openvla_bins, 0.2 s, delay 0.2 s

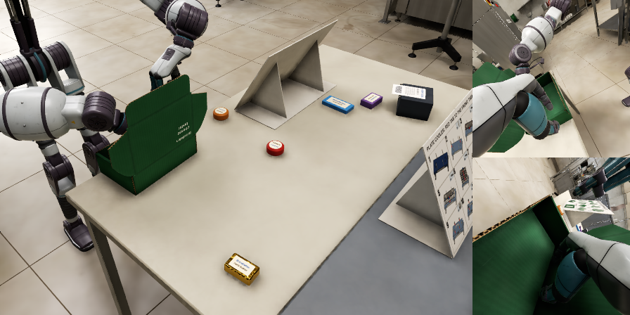R -223 15 1223, 38 87 30, 63 -49 60, 44, tips 21 14 153, 22 102 155, 8 54 93. L -222 -199 1305, 1 78 63, 62 -50 61, 16, tips 22 -33 153, 23 -83 155, 8 -54 93. Base. Camera 1618, 0 -77 -63

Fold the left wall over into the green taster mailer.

143 137 117 128 130 130 94 128 128 128 128 128 128 128 128 128 128 128 128 128 128 128 35 128 128 128 128 128 128 128 128 128 128 128 128
